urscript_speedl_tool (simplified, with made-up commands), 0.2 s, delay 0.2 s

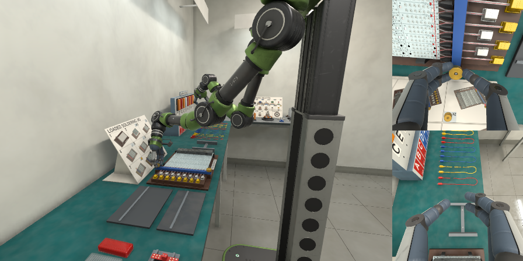R 45 171 1493, 14 78 61, 99 -7 -13, 27, tips 0 -23 146, 12 21 146, -12 21 146. L -202 421 986, 1 100 0, -22 0 -97, 16, tips 0 16 143, 12 -17 146, -12 -18 146. Base. Camera 481, 0 24 97, 100 0 0

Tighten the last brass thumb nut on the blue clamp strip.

right: speedl(in_tool([0.000, 0.000, 0.000, 0.00, 0.00, 0.00]), a=5)
right: rq_move(201)
right: set_thumb([0.000, 0.000, 0.000])
right: set_index([0.000, 0.000, 0.000])
right: set_middle([0.000, 0.000, 0.000])
left: speedl(in_tool([-0.002, 0.001, -0.001, 0.00, -0.03, 0.65]), a=5)
left: rq_move(253)
left: set_thumb([0.000, 0.000, 0.000])
left: set_index([0.000, 0.000, 0.000])
left: set_middle([0.000, 0.009, -0.003])
set_base([0.000, 0.000, 0.00])
